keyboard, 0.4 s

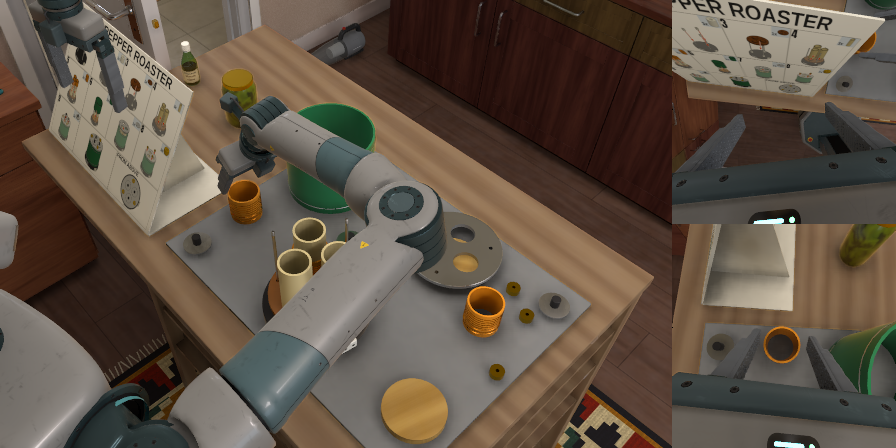R -195 944 959, -29 87 39, 80 0 60, 74. L -452 759 998, 0 100 0, 84 0 -54, 128. Base. Camera 1056, -1 75 66, 100 1 0

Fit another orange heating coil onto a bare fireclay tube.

R> d1 f1
